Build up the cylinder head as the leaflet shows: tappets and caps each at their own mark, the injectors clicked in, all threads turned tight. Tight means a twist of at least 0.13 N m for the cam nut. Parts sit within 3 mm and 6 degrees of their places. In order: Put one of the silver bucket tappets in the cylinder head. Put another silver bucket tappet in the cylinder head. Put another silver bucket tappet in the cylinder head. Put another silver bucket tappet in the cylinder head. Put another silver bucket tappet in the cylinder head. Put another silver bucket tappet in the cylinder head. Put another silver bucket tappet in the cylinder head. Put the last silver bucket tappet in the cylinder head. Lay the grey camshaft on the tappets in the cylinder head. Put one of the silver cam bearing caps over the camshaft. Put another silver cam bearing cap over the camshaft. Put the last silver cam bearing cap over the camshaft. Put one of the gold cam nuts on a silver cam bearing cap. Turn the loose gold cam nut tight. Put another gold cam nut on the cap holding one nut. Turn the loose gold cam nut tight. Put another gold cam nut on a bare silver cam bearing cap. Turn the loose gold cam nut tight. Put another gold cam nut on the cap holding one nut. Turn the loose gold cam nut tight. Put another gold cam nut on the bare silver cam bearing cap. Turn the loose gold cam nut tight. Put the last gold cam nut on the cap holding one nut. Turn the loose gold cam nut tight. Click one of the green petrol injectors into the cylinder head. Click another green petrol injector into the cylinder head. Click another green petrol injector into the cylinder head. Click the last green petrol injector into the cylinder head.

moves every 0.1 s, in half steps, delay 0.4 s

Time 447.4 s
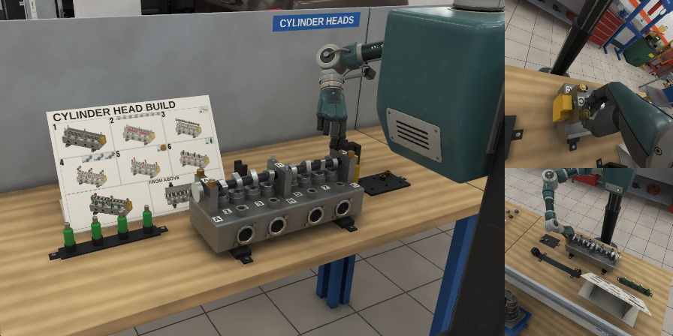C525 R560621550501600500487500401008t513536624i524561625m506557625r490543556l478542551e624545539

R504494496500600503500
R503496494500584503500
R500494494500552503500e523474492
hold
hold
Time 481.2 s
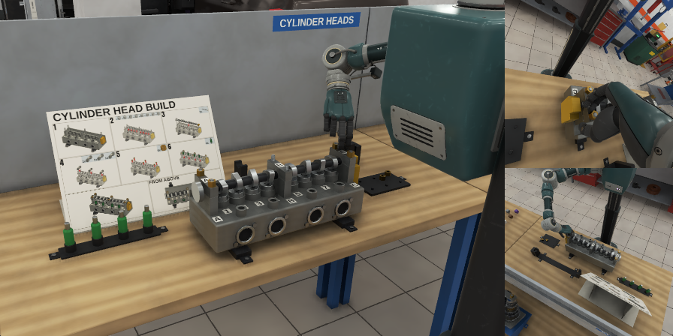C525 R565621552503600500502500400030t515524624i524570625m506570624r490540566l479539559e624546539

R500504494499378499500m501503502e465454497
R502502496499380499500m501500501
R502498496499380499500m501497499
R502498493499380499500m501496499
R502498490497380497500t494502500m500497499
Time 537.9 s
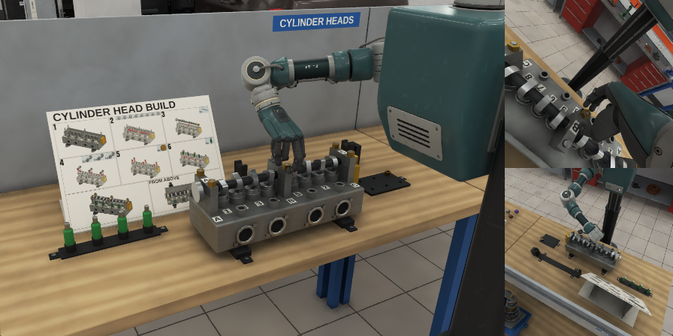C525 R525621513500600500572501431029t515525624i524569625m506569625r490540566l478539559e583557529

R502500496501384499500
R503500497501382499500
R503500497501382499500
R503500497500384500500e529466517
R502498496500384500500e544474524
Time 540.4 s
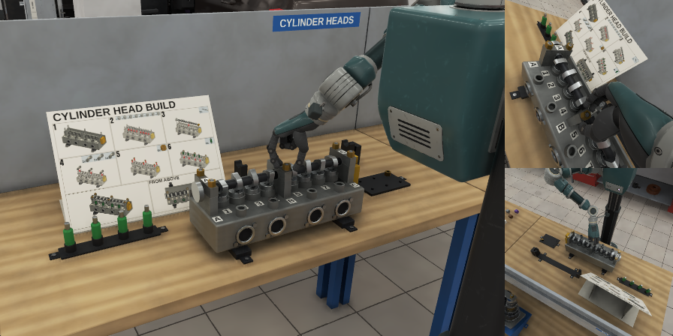C525 R526621513500600500411500545029t515525624i523569626m506569625r490540566l478539559e610529538

R502500496500506500500i500494500
R500500497500508500500i500494499m500495500
R500500497500510500500t500503500i500494499m500495500
R499498496500514500500t500503500i500495500
R499498496500530500500i500501500m500495500
R499500496500550500500t500503500m500495500
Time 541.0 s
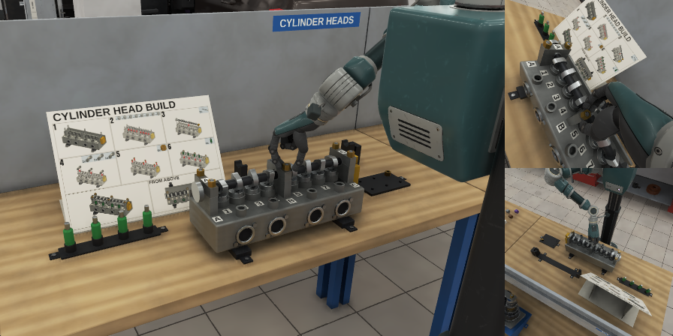C525 R526621513500600500412500548022t515528624i523564626m506566625r490540566l478539559e609530538

R499502496500576500500t500503500m500495500
R499500496500598500500t500503500m500501500
R499500496500610500500t500503500
R497500494500612500500i500499500m500498499
R497500497499614499500t502507498i500496499m500494498r500500498l500501498
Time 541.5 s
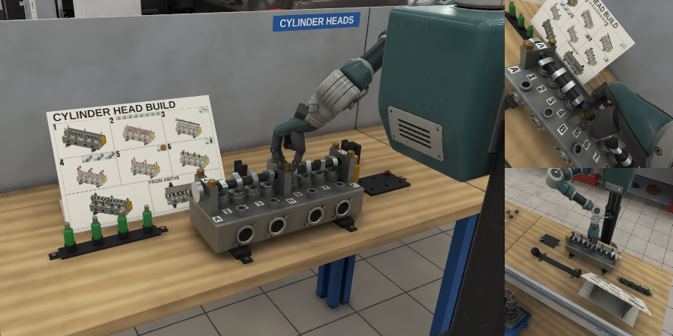C525 R526621513500600500429500570014t515531624i524563625m506559625r490540566l478539559e606533538

R497500497499614499500t502511496i499494498m500491497r500500497l501500497e430532469
R499502496499612499500t502511496l501501497e425488466
R496500496500612497500t502511497r500500497l501501497e426466465
R494500497499614499500r500500497e442470470
R496498498500614500500l500500498e468512480
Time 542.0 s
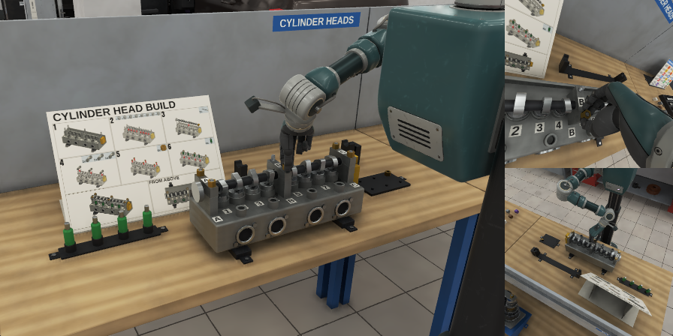C525 R526621513499600499515501599011t514534624i524562625m506558625r490540565l478539558e588546533

R497498500500614500500i499495499r500500497l500500498
R499500501499614501500
R499500501499614501500r500501497l500501498
R499498501499612501500
R500498503499612501500
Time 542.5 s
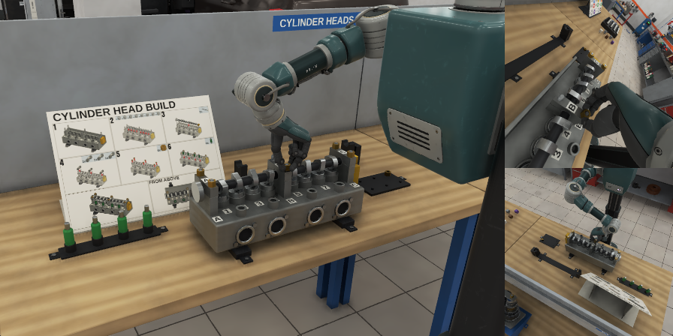C525 R525621512500600501590500543009t514535624i523562624m506557625r490540561l479540555e573544526

R500498503499614501500r499501498l500501498
R500498503499614501500
R501498501499614501500
R503498503499614501500
R503498503499614501500
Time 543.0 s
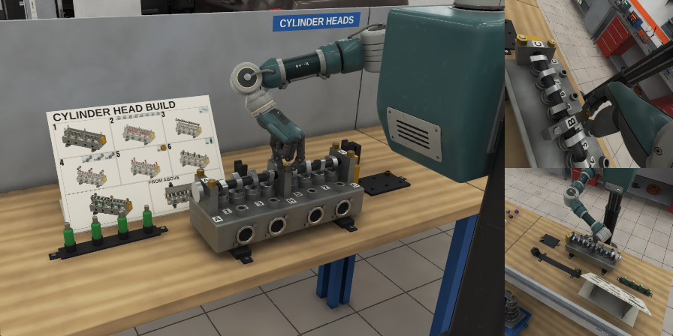C525 R525621512500600500591500458009t514535624i523561625m506557625r490541558l479541552e577553528

R503498503499614501500
R503498500500614503500
R503496500500614503500
R503496500500612503500
R503496500499602501500
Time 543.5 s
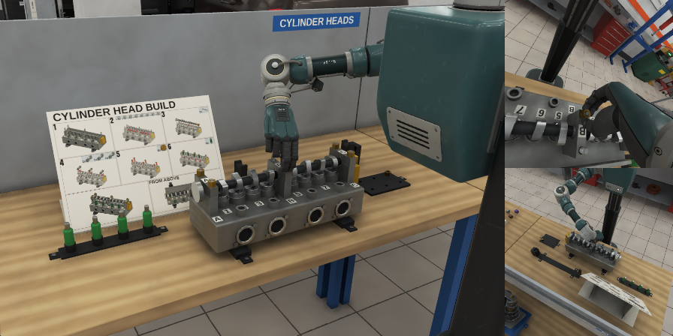C525 R525621513501600500506500400009t513535624i523561625m506557625r490542556l478542551e596558534

R503496497499592501500
R502496496500576503500
R500496497501550501500
R500496494501528501500
R497496491501518501500e515542489
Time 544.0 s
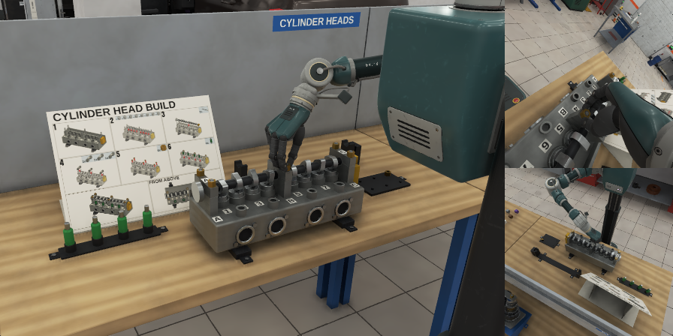C525 R525621514501600500423501436009t514536624i523562625m506557625r490542556l478542551e620557537

R497496494500516503500e523588475
R493494490500514503500e517634454
R497494494501516501500e509660431
R501496499501520501500e503648421
R503498500503520500500e497614426
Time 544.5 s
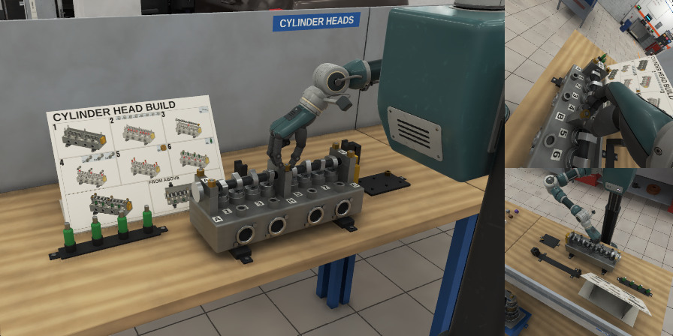C525 R525621513501600500406501467009t513535624i523561625m506557625r490542556l478542551e626556537

R503498500503516500500e493570449
hold
hold
hold
Rt502507498i500496499m500496499r500501500
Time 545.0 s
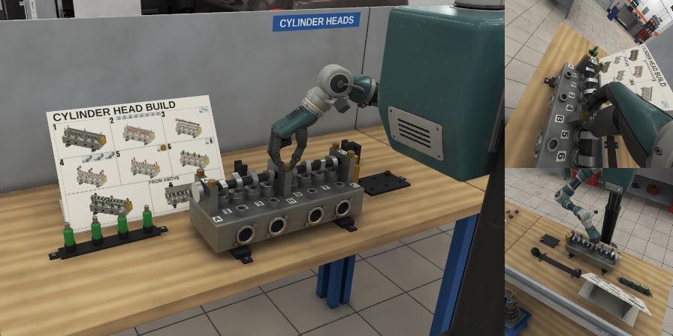C525 R525621513500600500402500482009t514535624i523561625m506556625r490542556l478542551e628589522

R501498499500496500500t500502499i500498499m500499499
R500500497500494500500t500499500i500501500m500501500r500499500
R500502497503492500500t500498500m500501500r500499500
R500502497503482500500t500497500i499501500m500502500
R499502499503468500500t500497500i500502500m500502500
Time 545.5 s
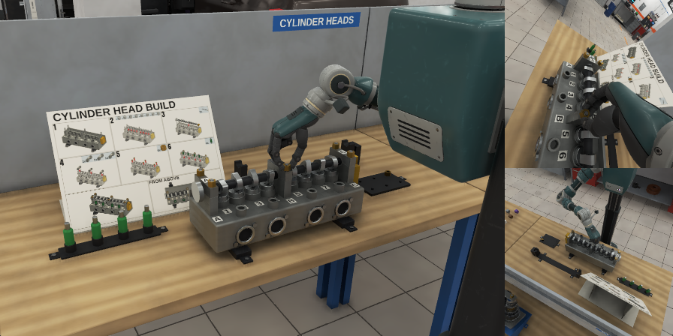C525 R526621513500600500401500484009t514535624i523562625m506557625r490542556l478542551e628593519

R499500499500446500500t500494500i500505500m500508500r500500501l500499501
R497500497500426500500t500492501i500508500m500513500r500500504l501497503
R497500497501406499500i500508500m500514500r500501505l500499504
R494500497503392500500t501496500i500503500m500509500r500499506l500499503
R494498497501384501500t501498500i500499500m500501500r500500504l500499506
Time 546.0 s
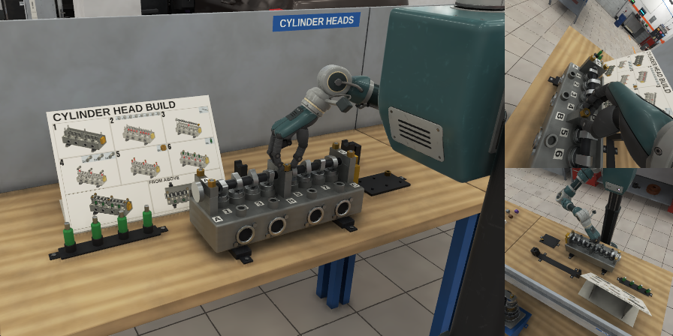C525 R526621513500600500405500468015t514532624i523566625m506559625r490541556l478542551e627592520

R496498496500382500500i500496500m500497500r500500503l501499504
R497498494501384499500r500500502l501500504
R496498493501384499500r500500502e401434511
R497500491503382500500e406408517
R496500493501382501500r500499501e410388515
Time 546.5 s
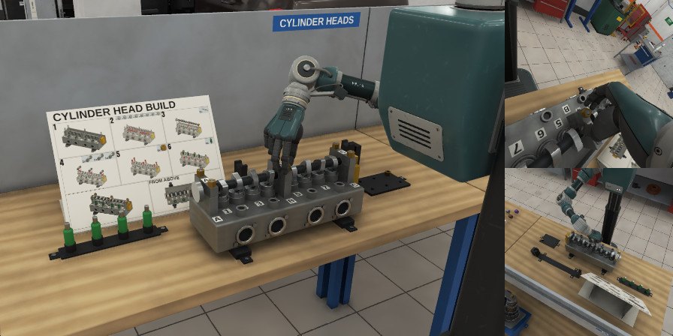C525 R525621513500600500464500407032t515525624i523572625m506572625r490541563l478539557e612585525

R495500491501382501500t491502499r500499501e411384504
R490500490500384500500t487501500e411386490
R491500487500382500500t483499500e424412480
R491502484501380501500t484496501e441430478
R502504493503382500500e462438483
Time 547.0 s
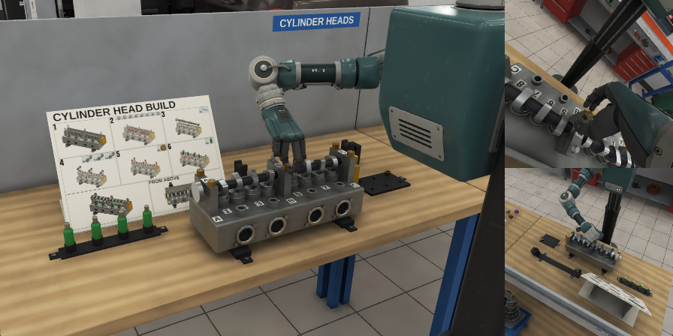C525 R526621514500600500560500420030t527525624i523569625m506570625r490541565l479539559e589566529

R507502499503382500500t501499500
R506500500500384500500t503500500
R503500497500384500500
R502498496501384499500
R502500496501384499500e524466514
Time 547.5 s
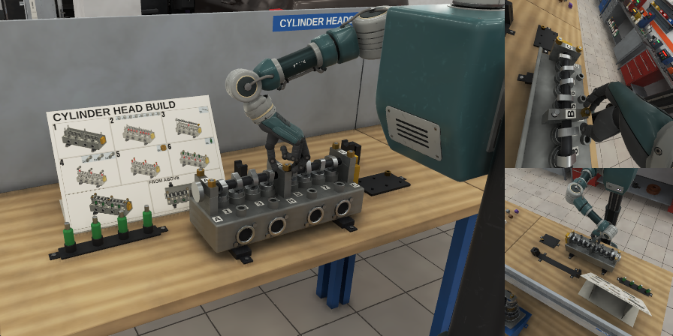C525 R524621512500600501600500509030t512524624i523569625m506570625r490540566l479539559e572544526

R501498499500384500500e538472520
R501500499500386500500e561494533
R501498499501384501500e588520544
R497500497501384501500e603522546
R490500495500384503500i502496499
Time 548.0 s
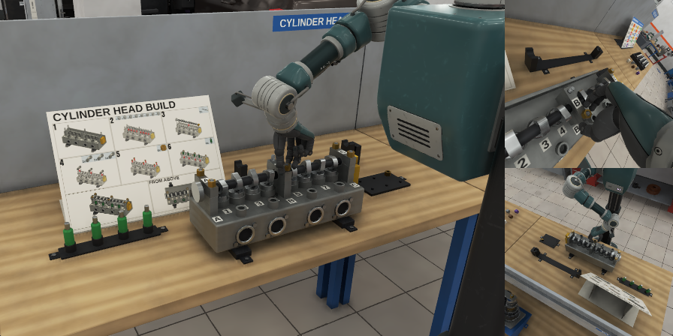C525 R525621513500600500554500584030t514524624i523569625m506570625r490540566l479539559e573534526

R485498492500384503500
R479498487500392503500i504496500
R477496481497408503500i506497500
R476496471497442503500i507499501e542490507
R480500472497474503500e524506505
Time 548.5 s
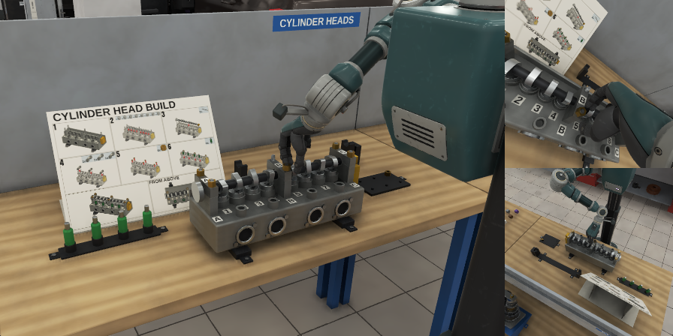C525 R529621515501600501451500587031t515524624i519571625m506570625r490540566l479539559e594533536

R497502497i501502500e520506504
R510500507499500501500e515500502
Ri499502500m500500501e510502502
hold
hold
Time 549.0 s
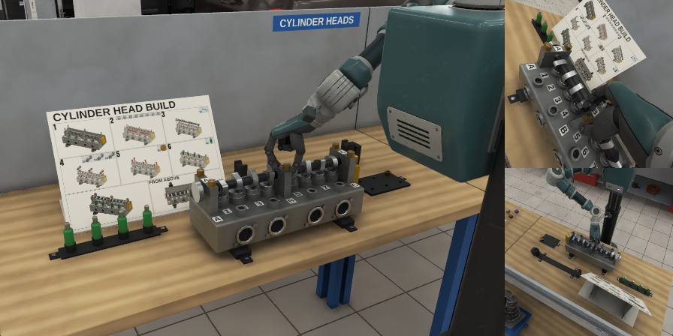C525 R524621511500600501413500550029t515524624i524567625m506570625r490540566l479539559e604528538

R496502496499502499500t500503500i500497500m500497500
R499502499499504499500t500504500i500496500m500495500
R501502499500506500500t500504500i500495500
R501502499500508500500t500504500i500495500m500495500
R500502497500510500500t500504500i500495500m500496500
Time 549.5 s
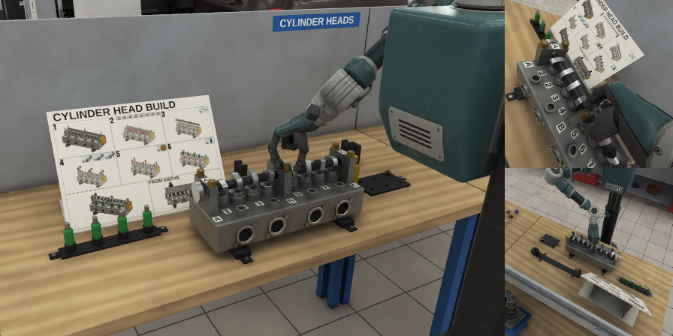C525 R526621513500600501414499550029t515525624i524569625m506569625r490540566l479539559e607528538

R499502496500514500500i500495500m500496500
R499502496500530500500t500503500i500495500m500496500
R500502494499550499500t500504501i500499500m500496501
R500502494499578499500t500504500m500496500
R500502497499602499500t500499500m500499501
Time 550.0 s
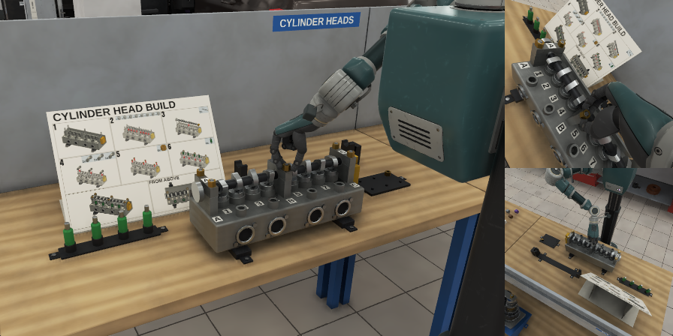C525 R526621514500600500417499556017t515531624i524563625m506562625r490540566l479539559e607529538

R501504499499616499500t502509497i498492498m500496498r500500499l500500499e416550477
R504504499499618499500t504520493i497488497m500491496r500500497l500500497
R502504496499618499500t504528489i497487496m499488494
R502504496500616497500i498491497r500500497e430542466
R502504496500616497500i498491496m499486493r500500497l501501498e429496465
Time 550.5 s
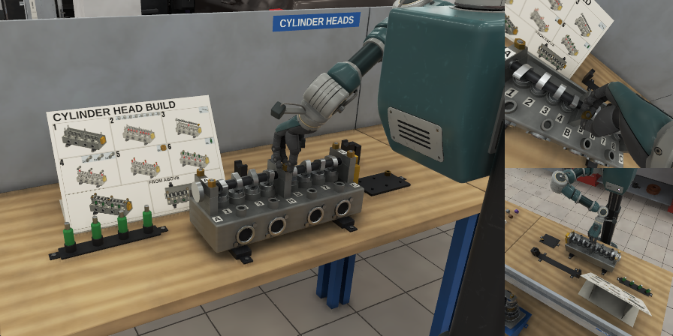C525 R525621513499600500463500593014t514531625i525561626m506560626r490540566l479539559e596536536

R502504496499616499500i498491497l501501498e436478467
R502504496497618500500r500500497l501501498e449478471
R500504494497618500500i498492497r500500497l500500498
R500504494497618500500
R499504496497616500500r500501497l500500498
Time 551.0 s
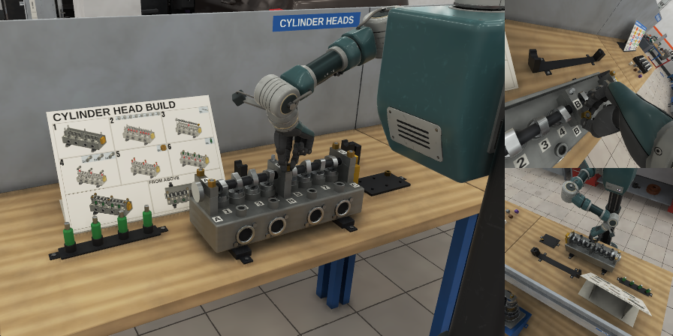C525 R525621513500600501550500587009t514534624i524556625m506559625r490540562l479540556e578544529

R500502497497616500500e515530508
R499502499499618501500
R497502497499618501500m498484492r500501499l500501499
R499500499499618501500
R499500499499618501500
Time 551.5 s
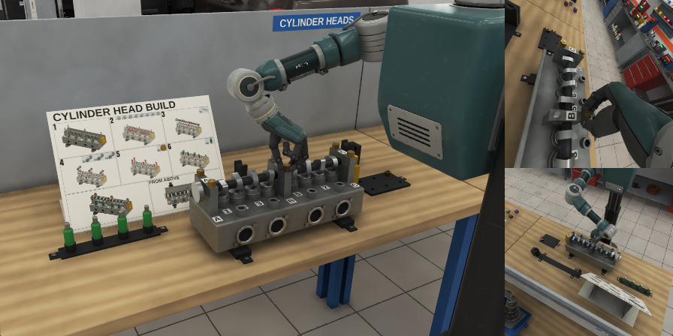C525 R525621513500600500600500494009t514534624i524556625m507560625r490540558l479540553e573546526

R499498499499618501500t513524491m498482491r499502499l500501499e587528531
R499498501500616500500t517523492i497491497m499483492
R501498504500616500500i497487496m500488494
R504500502500616500500i496483494m501498500
R507500499499614501500i495480492m500501501
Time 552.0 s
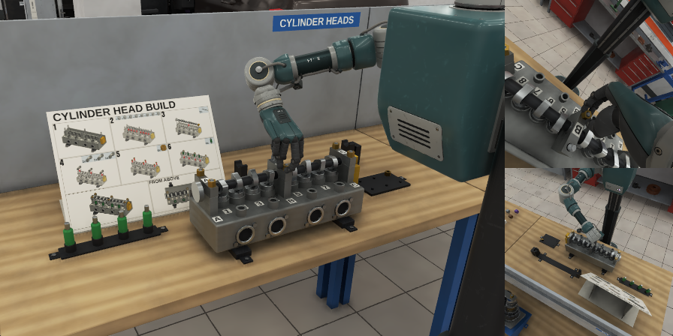C525 R525621513500600500548500412003t505539622i525557625m506558625r490542556l478541551e585551532

R507500496500604503500
R504500496500586503500
R503500494499552501500t513519492i496483494
hold
Rt514519492i495482493
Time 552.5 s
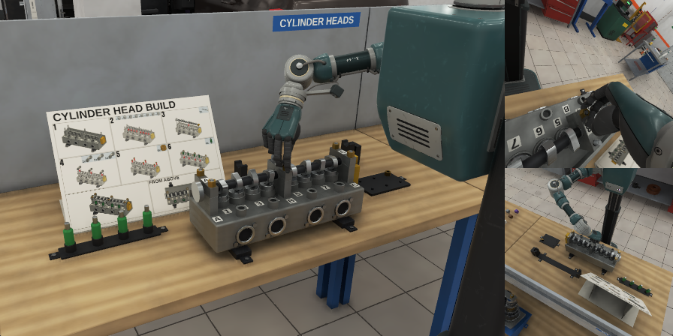C525 R525621514501600500462501408000t511540623i526561627m505548621r490543556l478542551e609554538

Ri494479491
hold
R502498496503508500500t515522489i495477490
R502498496501524499500t515523489i495478491m500499500
R503500494501542499500i494477490
